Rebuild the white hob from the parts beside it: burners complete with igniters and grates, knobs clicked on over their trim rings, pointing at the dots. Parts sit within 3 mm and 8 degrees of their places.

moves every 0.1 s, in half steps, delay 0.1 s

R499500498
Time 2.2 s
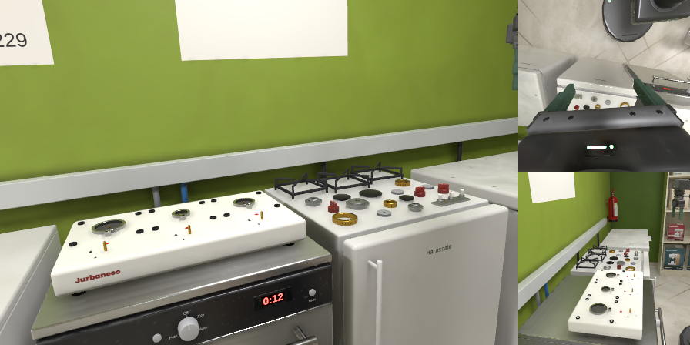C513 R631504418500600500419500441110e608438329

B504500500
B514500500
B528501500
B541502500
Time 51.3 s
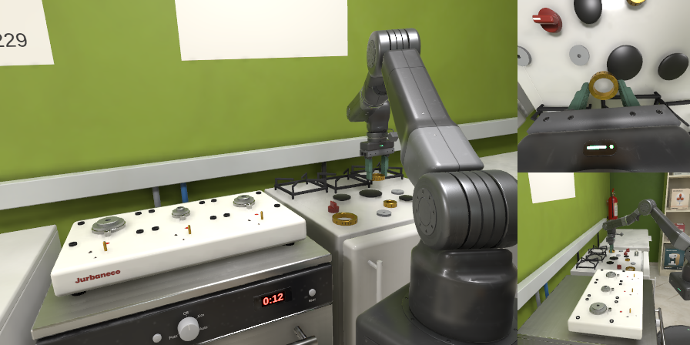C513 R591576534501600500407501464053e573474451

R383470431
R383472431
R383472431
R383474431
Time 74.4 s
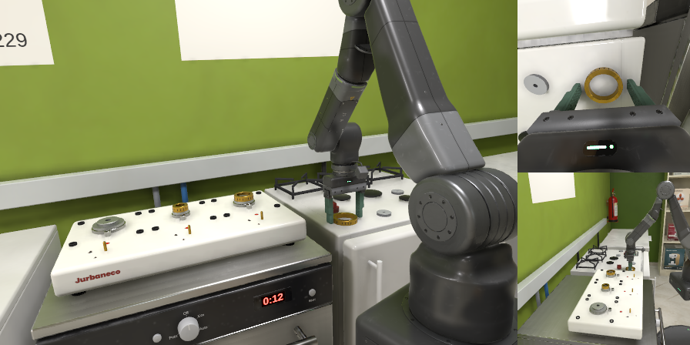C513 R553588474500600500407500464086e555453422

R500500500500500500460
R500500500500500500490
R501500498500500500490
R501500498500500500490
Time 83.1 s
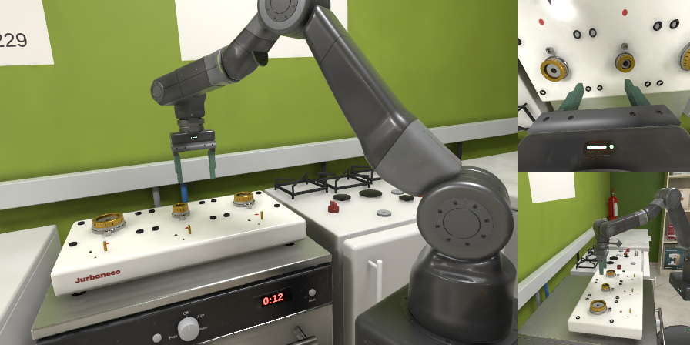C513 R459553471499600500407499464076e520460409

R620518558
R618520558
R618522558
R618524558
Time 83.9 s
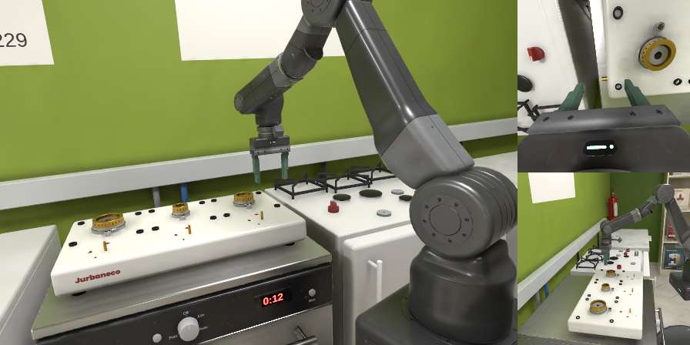C513 R510563496499600500407499464076e540457422

R615532557
R615532557
R615534557
R615536555
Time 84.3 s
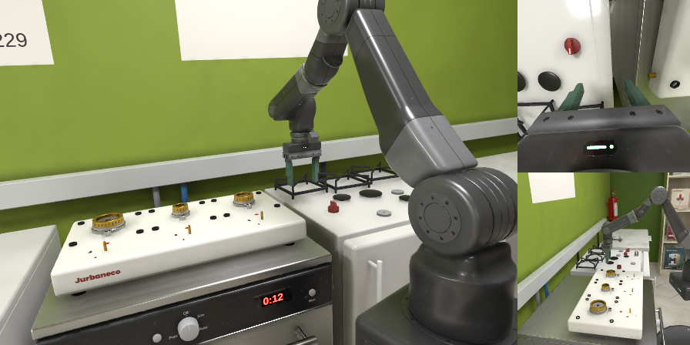C513 R535571508499600500407499464076e549461432

R613536556
R605536552
R593534545
R570530531
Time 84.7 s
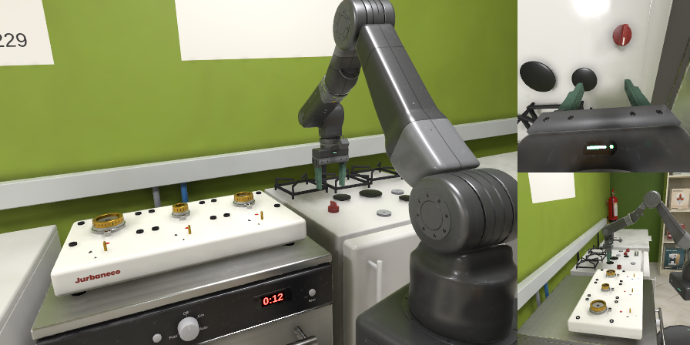C513 R557579519499600500407499464076e558467443

R544522520
R519512509
hold
hold
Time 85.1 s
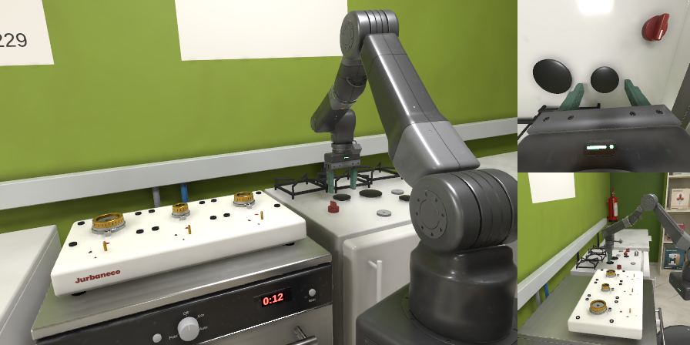C513 R563582522500600500407500464076e560470446

R499496498
hold
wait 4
R499498496
R496498495
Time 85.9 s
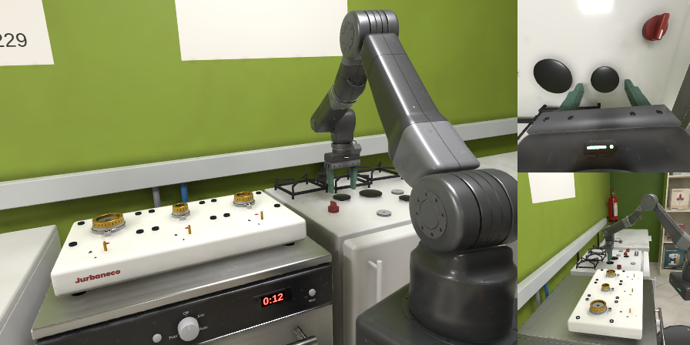C513 R563582522500600500407500464076e560470446

hold
hold
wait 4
R499514498
R499528498
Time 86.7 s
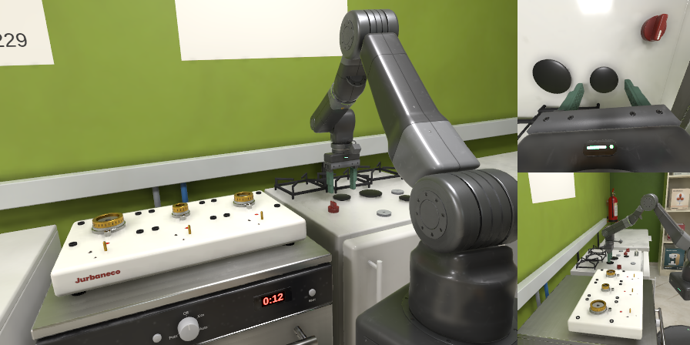C513 R563582522500600500407500464076e560471447

R499532498
R499526496
R499514496
hold
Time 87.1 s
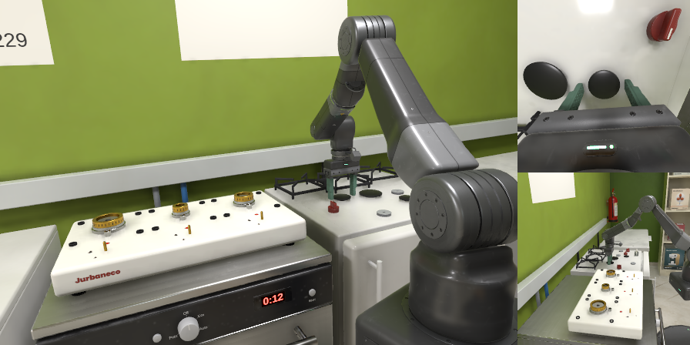C513 R563589522500600500407500464076e560473449

R499498498
R499498498500500500460
R499498498500500500460
R499498498500500500460
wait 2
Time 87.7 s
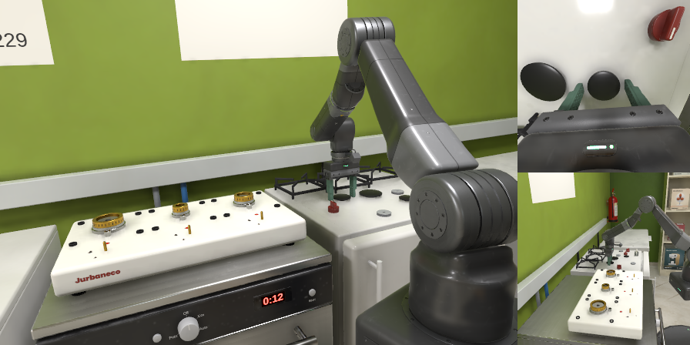C513 R563589522500600500407500464071e560473449

R499498496500500500460
R499498496500500500490
R499498498500500500490
R499498498502500499490
hold
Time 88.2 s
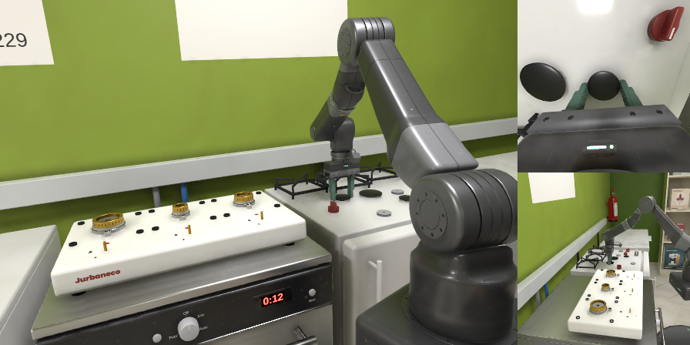C513 R563589522500600500407500464058e560473449

hold
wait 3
R489480491
R473460479
R442446461
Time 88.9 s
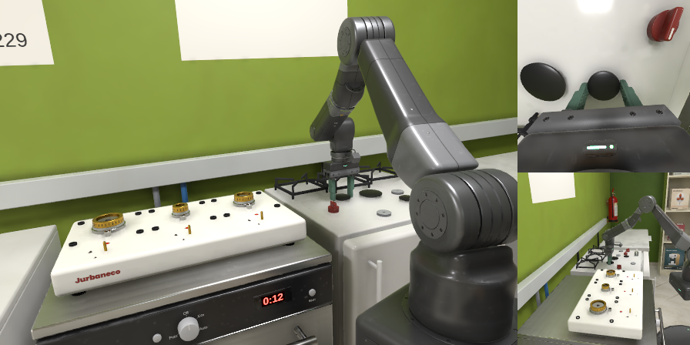C513 R561587521500600500407500464058e558470446

R419446447
R404448439
R402452438
R401454436498500501500
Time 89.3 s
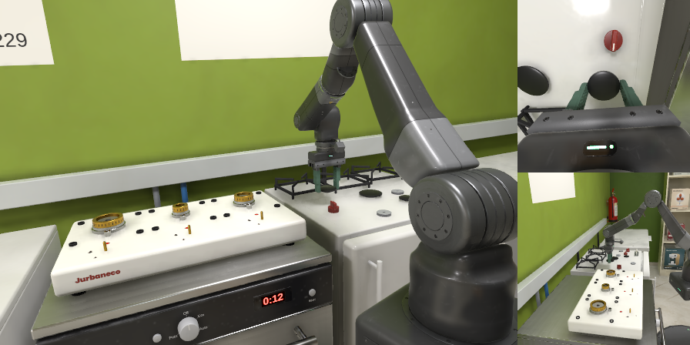C513 R544576511500600501407500464058e551462434

R401456434
R399458435
R399460435
R399462435
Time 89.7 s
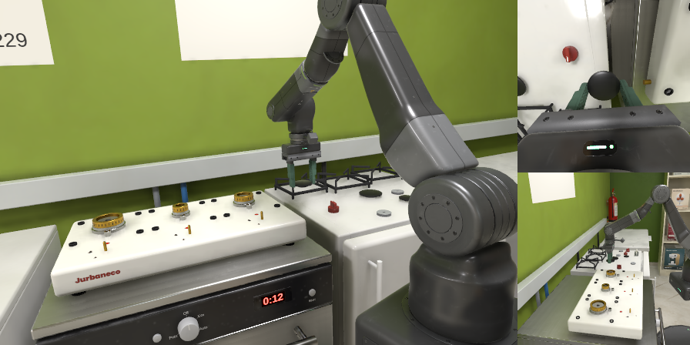C513 R522567497500600500407500464058e543456422

R399464435
R396468433
R398474433
R404484439
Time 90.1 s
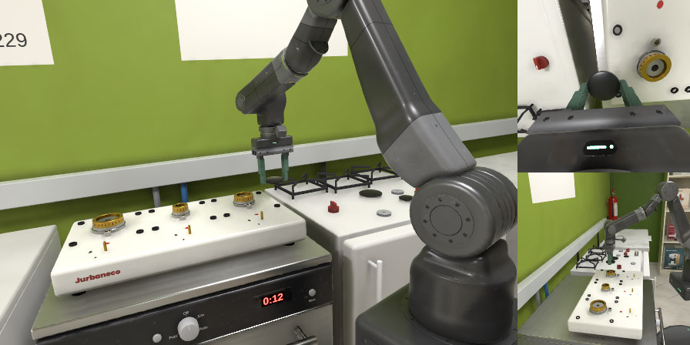C513 R500560484500600500407500464058e537454412

R417492446
R440506462
R466516477
R487514491
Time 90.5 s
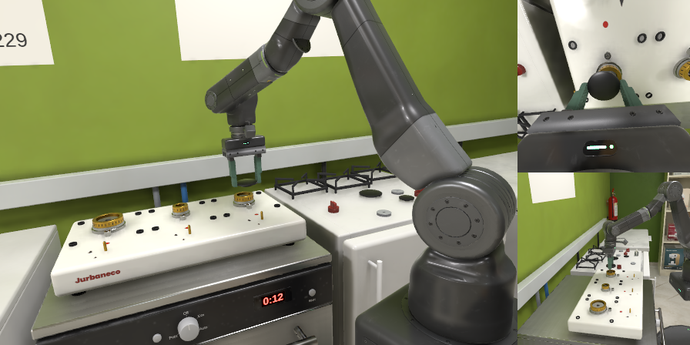C513 R484560474500600500407500464058e531455409

hold
hold
hold
hold
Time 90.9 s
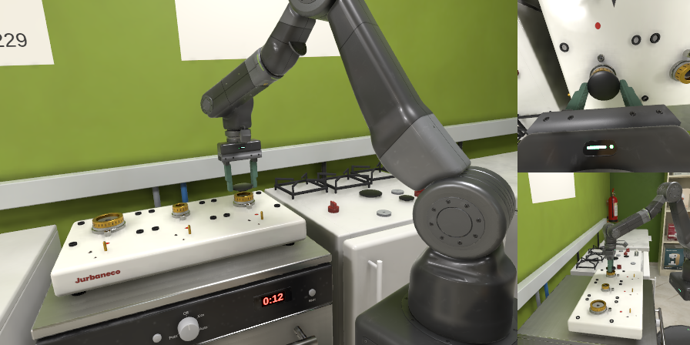C513 R483561473500600500407500464058e530455409

hold
R504498499
hold
hold
R502498499
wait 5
R502508499
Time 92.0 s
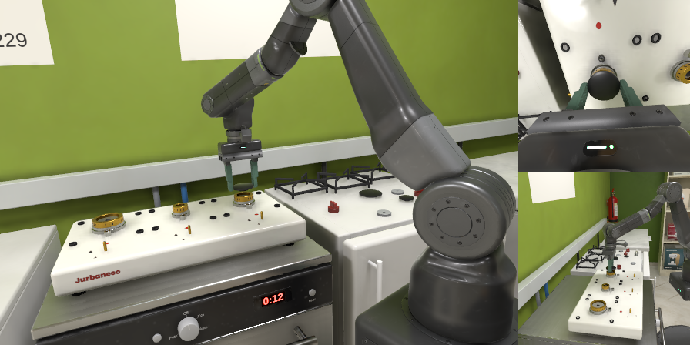C513 R483561474500600500407500464058e530455409

R502518501498500499500
R502520501496500499500
R502514499
R501506498
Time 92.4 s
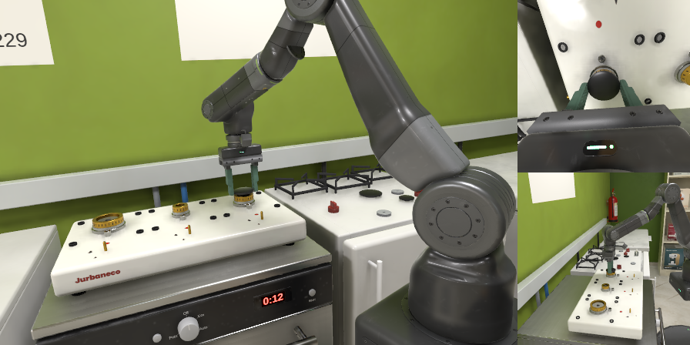C513 R483565474500600498407500464058e529457411

hold
R502498499
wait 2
R502502499
R502504499
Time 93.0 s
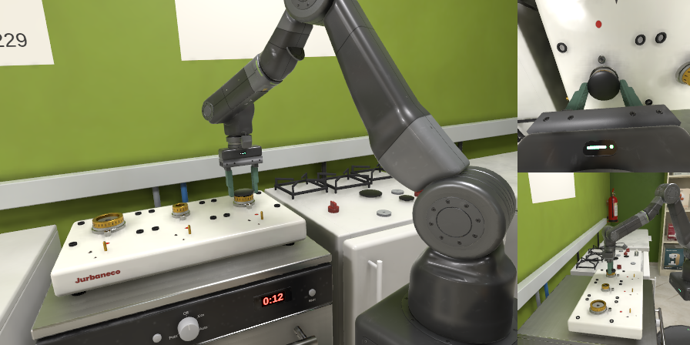C513 R483565474500600498407500464058e529457412

hold
R501500498
hold
hold
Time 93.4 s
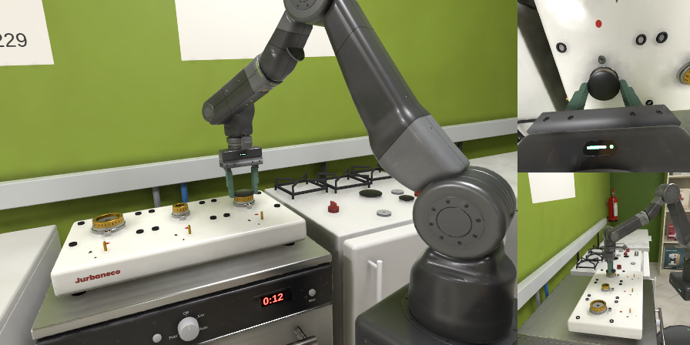C513 R483566474500600498407500464058e529457412

R502500499500500500515
hold
hold
hold
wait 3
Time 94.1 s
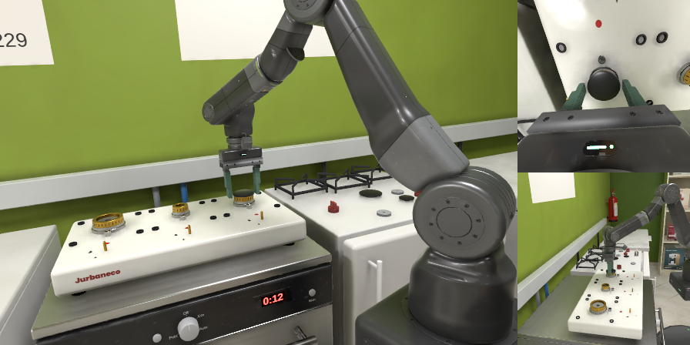C513 R483566474500600498407500464073e528457412

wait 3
R504474499
R511450501
R545440511
R584446523500500500488
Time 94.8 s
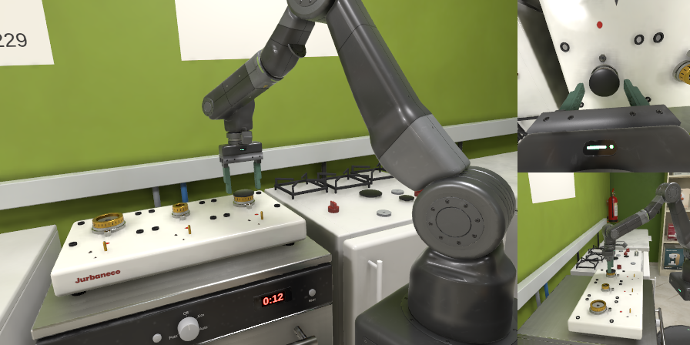C513 R485560474500600498407500464073e533454409

R612464531
R621486534
R624502536
R626510535502500499500
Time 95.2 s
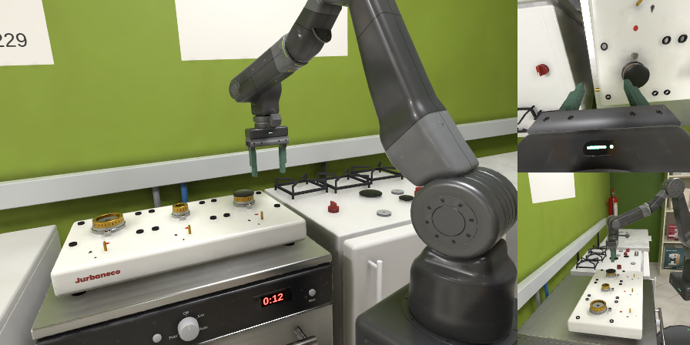C513 R508554481500600498407499464062e545449410

R625516533
R625518533
R623522534
R623526534
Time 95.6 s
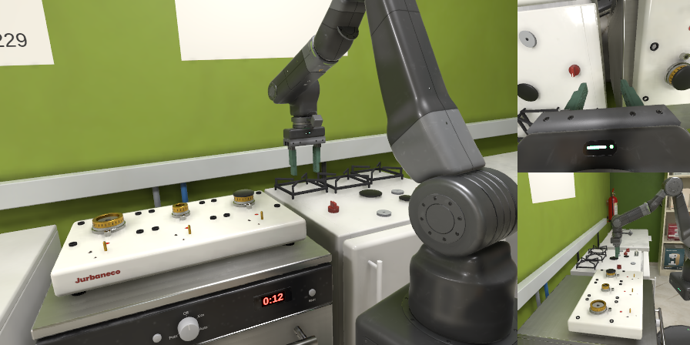C513 R535557488499600499407499464061e554449414

R623528534
R623528534
R621530533
R619532533
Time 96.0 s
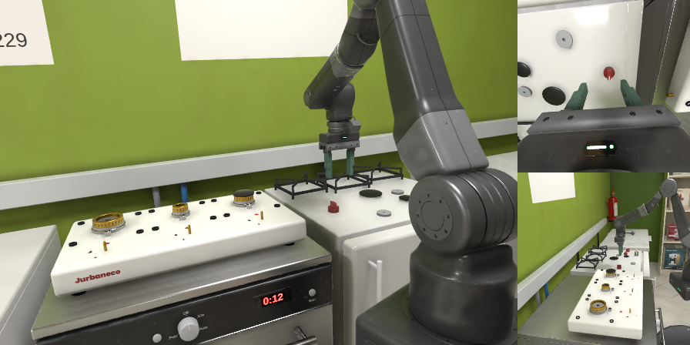C513 R561563496499600499407499464061e563452422

R619536533502500499500
R619536535
R619538533
R616540532501500498500
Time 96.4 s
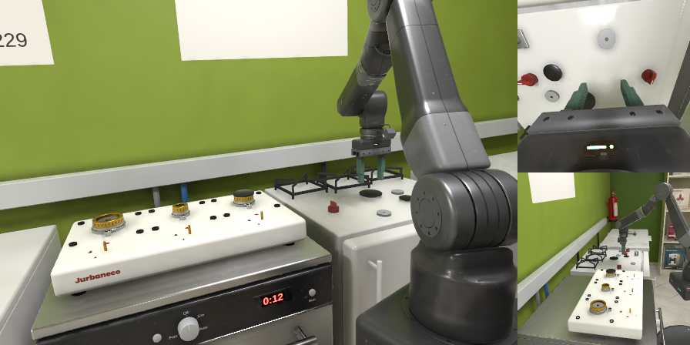C513 R587571503499600499407499464061e574457432

R609540530
R595536525
R568530517
R543524510
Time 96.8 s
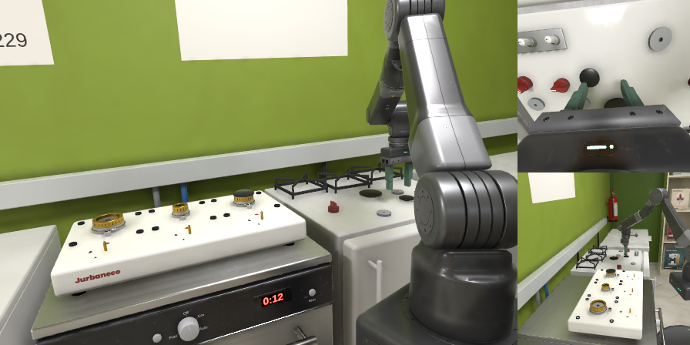C513 R609580509500600499407499464061e584465441

R518512505502500499500
R506504500
R499498498
hold
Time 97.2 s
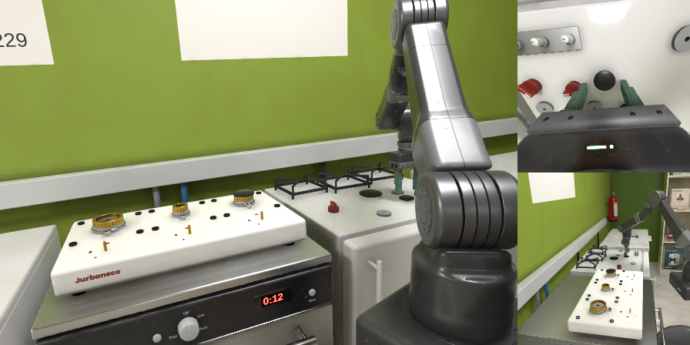C513 R613582510500600500407500464061e585466443

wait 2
R497498497
hold
R497498497
hold
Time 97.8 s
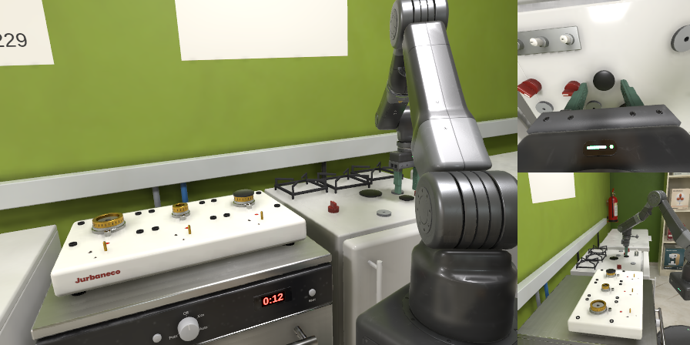C513 R612582510500600500407500464061e585466442

hold
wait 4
R499512498
R499528498
R499532498
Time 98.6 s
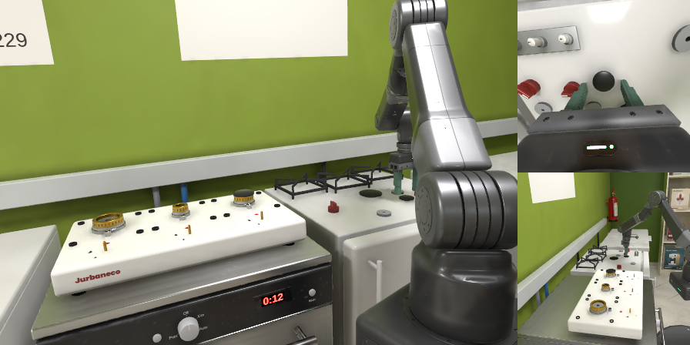C513 R612585510500600500407500464061e585467444

R499526498
hold
R499504498
R499498498
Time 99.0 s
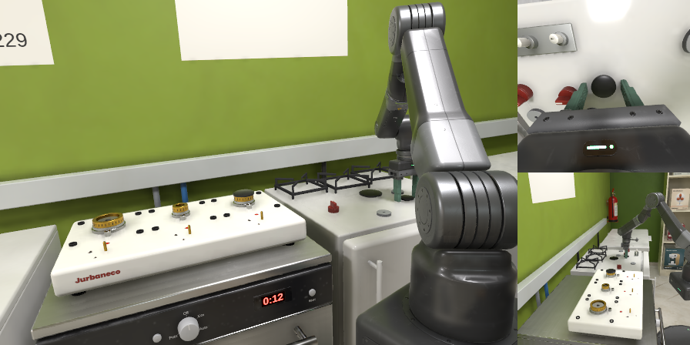C513 R612589510500600500407500464061e586469446

R499498498502500499460
R499498498502500499460
R499498496500500500460
hold
hold
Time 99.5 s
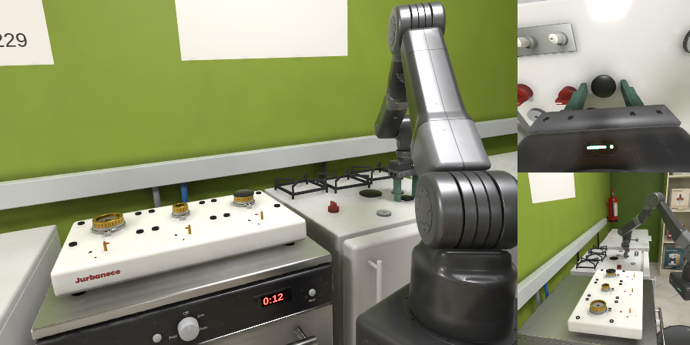C513 R612589510500600500407500464056e585469445

R499498498500500500460
R501498498500500500490
R501498498500500500490
R499498498500500500490
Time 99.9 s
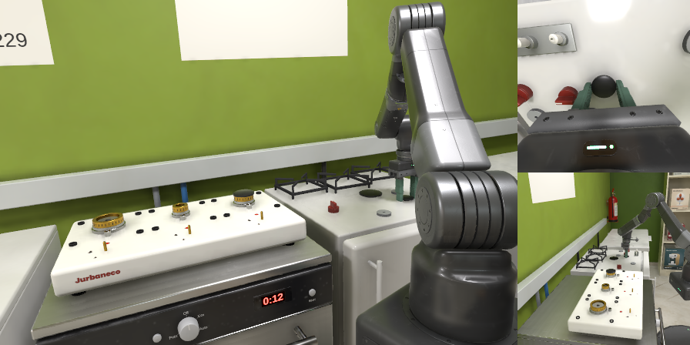C513 R612589510500600500407500464044e586469445

hold
hold
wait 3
R481482491
R457464484
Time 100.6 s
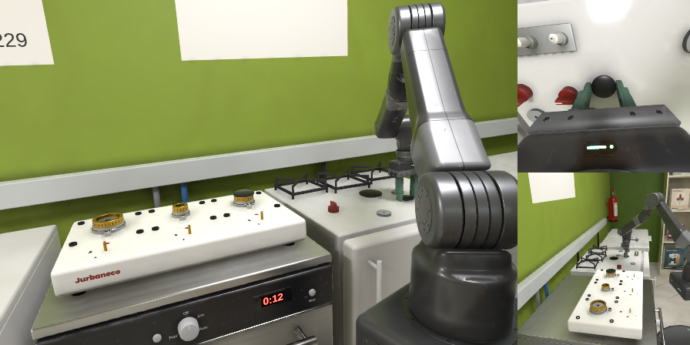C513 R611588510500600500407500464044e585468445

R421454474
R393456463
R377458458
R374462457
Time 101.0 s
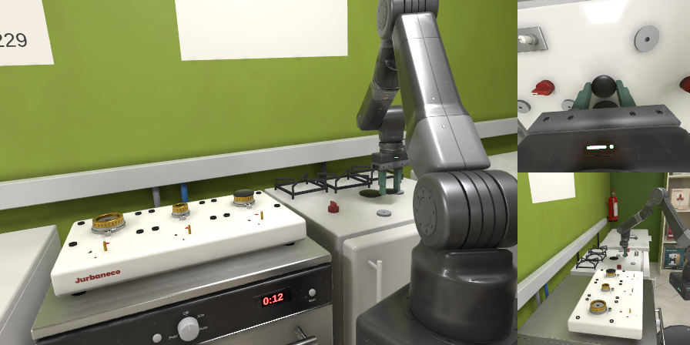C513 R590579503500600500407500464044e574459435

R375464458
R375466458
R372466457
R370468456
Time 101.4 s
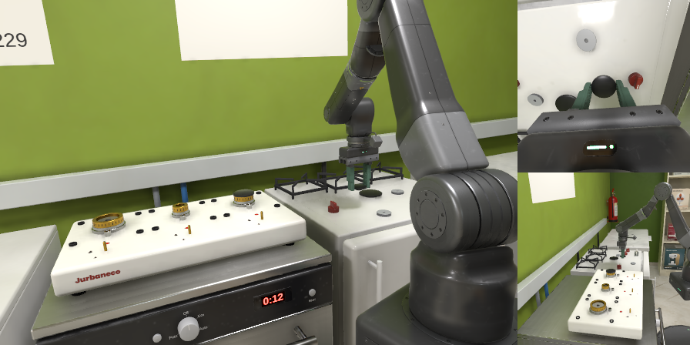C513 R563572495500600500407500464044e562453424

R372468457
R372470457
R372470457
R370472458
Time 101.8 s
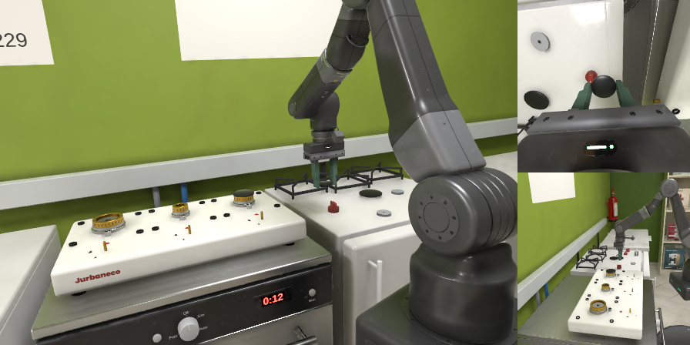C513 R536566487501600500407501464044e552450415

R372472457
R370474458
R370476458
R370478458
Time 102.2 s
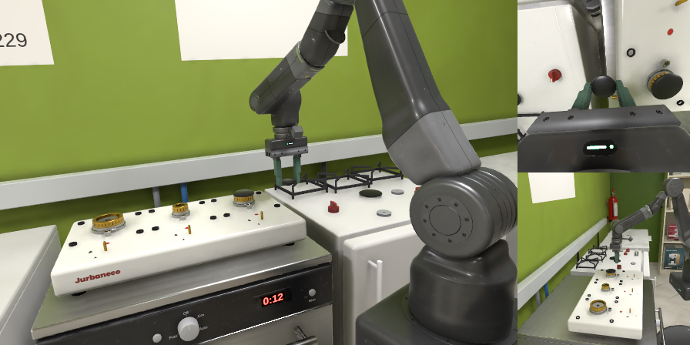C513 R508560478501600500407501464044e542450409

R370478458
R370480458
R370484458
R370486458
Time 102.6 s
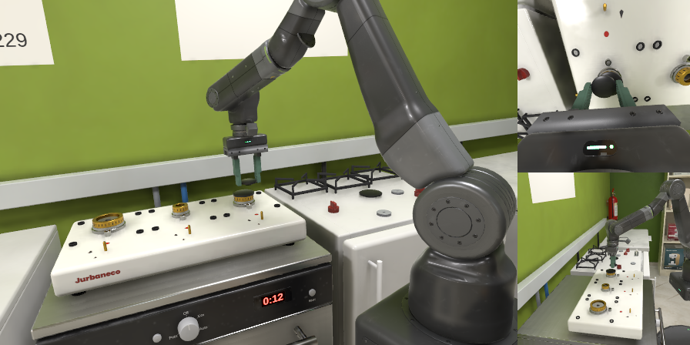C513 R480557469501600500407501464044e531453406

R372490457
R373496459
R380506461
R393516465
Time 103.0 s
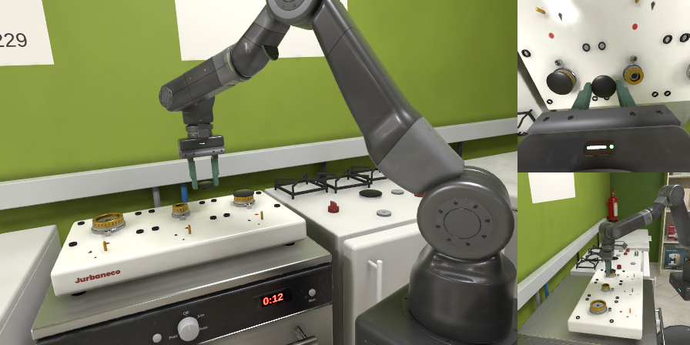C513 R453556461501600500407501464044e517461404

R428524476
R461528487
R486518496
hold
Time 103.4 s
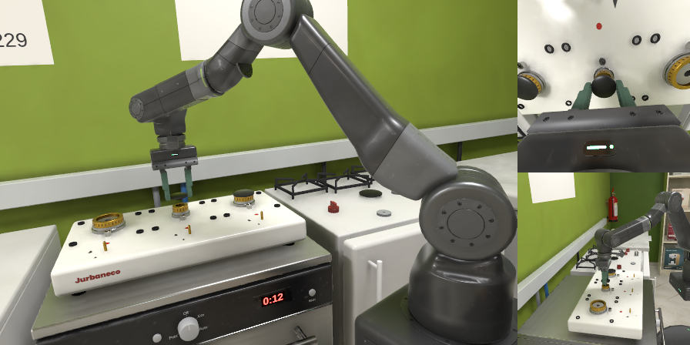C513 R442561458500600500407500464044e509467404

hold
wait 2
R504498501
R507498502
hold
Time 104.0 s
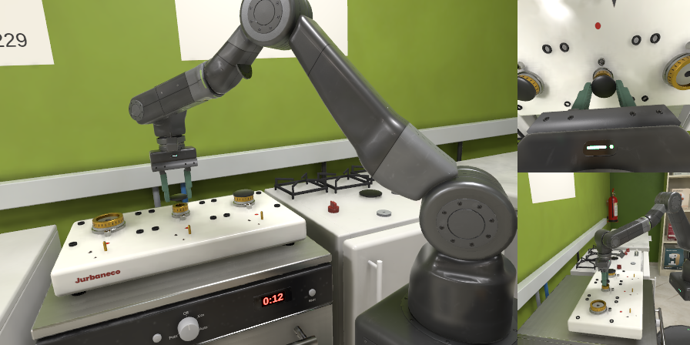C513 R442561458500600500407500464044e509466404

hold
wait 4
R504508499498500499500
R504518499495500497500
R502520499
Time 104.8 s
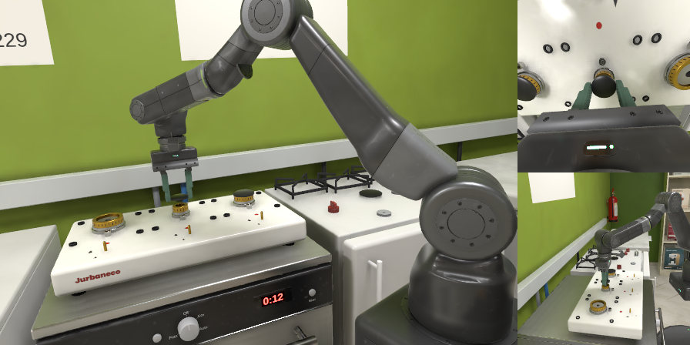C513 R443563458501600499407500464044e508468405

R502514499
hold
hold
hold
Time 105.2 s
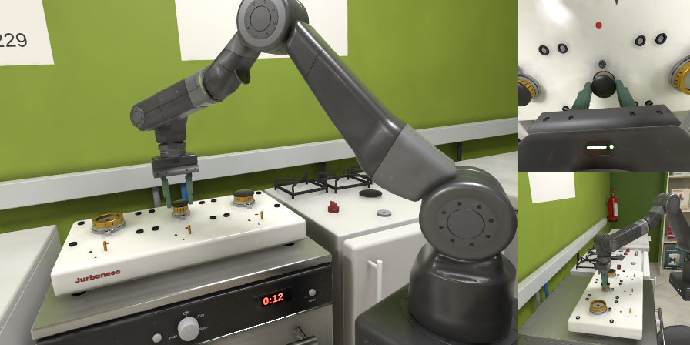C513 R442565458501600498407500464044e507468406

R502502499
R502504499
hold
hold
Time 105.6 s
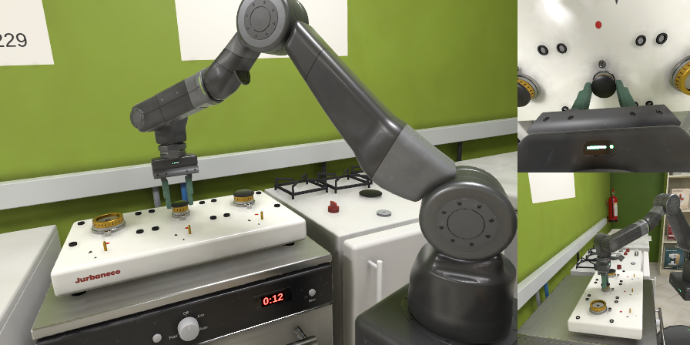C513 R442566458501600498407500464044e507469406

hold
R502502499500500500515
hold
hold
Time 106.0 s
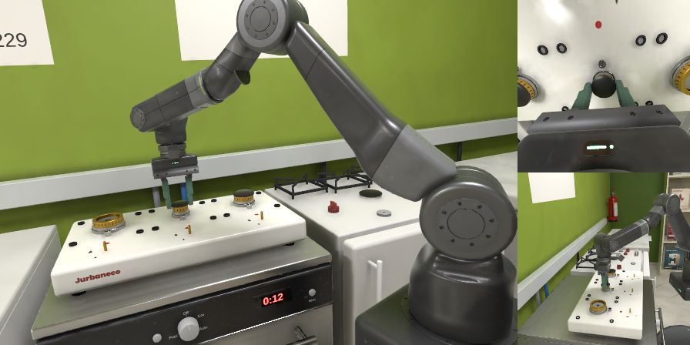C513 R442566458501600498407500464044e507469406

hold
hold
hold
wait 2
R504470501
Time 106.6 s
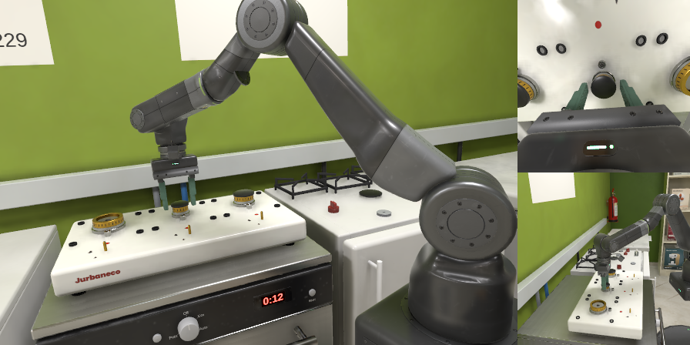C513 R442566458501600498407500464059e507469406

R511442503
R531416514
R556406527500500500532
R586420541
